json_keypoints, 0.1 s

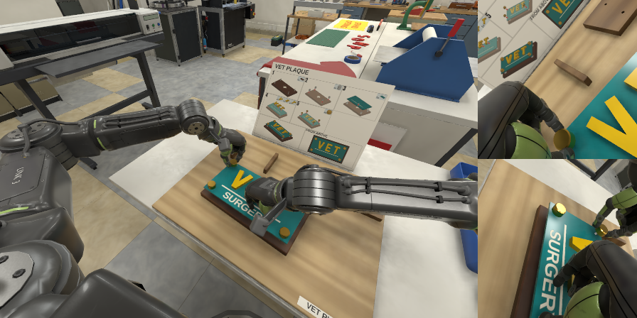R 359 95 72, 1 0 -100, 49 87 0, 20, tips 14 23 125, 15 71 125, 6 44 75, -10 40 66, -21 39 60. L 496 229 83, 0 1 -100, -87 48 1, 10, tips 15 -28 124, 15 -62 125, 7 -45 63, -10 -42 56, -22 -41 51. Base. Camera 94 33 528, 65 29 -70, 40 -92 0
{"right": {"points": [357.8, 95.7, 191.6, 349.2, 78.0, 71.6, 368.5, 112.6, 71.6], "thumb": [14.5, 22.7, 124.7], "index": [15.2, 70.9, 125.4], "middle": [6.4, 43.6, 74.5], "ring": [-9.6, 40.1, 66.4], "little": [-21.2, 38.9, 59.7]}, "left": {"points": [496.8, 227.3, 202.6, 483.3, 236.0, 82.7, 509.6, 221.4, 82.5], "thumb": [15.5, -28.4, 124.4], "index": [15.5, -62.0, 124.9], "middle": [6.8, -45.1, 62.5], "ring": [-9.7, -42.2, 56.0], "little": [-21.8, -41.1, 50.9]}, "base": [0.0, 0.0, 0.000]}

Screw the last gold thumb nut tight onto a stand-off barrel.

{"right": {"points": [358.1, 94.0, 176.8, 350.2, 77.6, 56.8, 368.3, 109.9, 56.9], "thumb": [16.8, 25.9, 124.6], "index": [15.0, 72.6, 125.6], "middle": [6.3, 43.6, 74.6], "ring": [-9.6, 40.1, 66.6], "little": [-21.0, 38.9, 59.7]}, "left": {"points": [497.5, 228.1, 196.9, 488.3, 234.2, 77.0, 505.8, 224.5, 76.8], "thumb": [16.0, -41.1, 121.1], "index": [17.2, -51.0, 121.5], "middle": [6.7, -45.1, 62.4], "ring": [-10.2, -41.7, 56.4], "little": [-21.2, -40.6, 51.2]}, "base": [0.0, 0.1, 0.000]}
